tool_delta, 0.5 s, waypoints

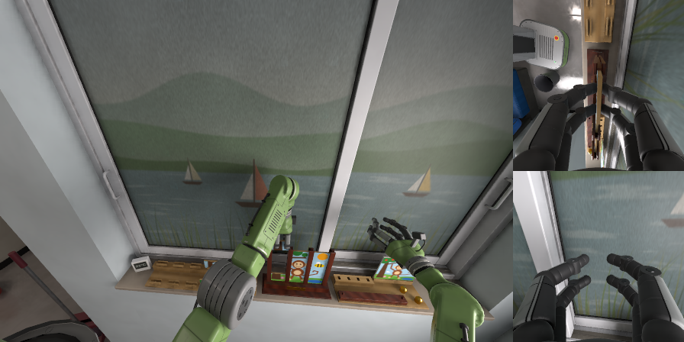R 451 460 471, -5 0 100, 100 0 5, 25, tips 19 -21 146, 18 20 146, -18 20 146, -18 -20 147. L 94 548 466, 3 100 2, 6 -2 100, 0, tips 19 8 145, 18 -7 146, -18 -8 146, -18 8 146. Base. Camera 1725, 0 45 89, 100 0 0

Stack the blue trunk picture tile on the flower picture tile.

R500500500499501500499t500500500i500500500m500500500r500500500 L498500506500502500501t500481490i500530482m500531481r500469480 B500500500
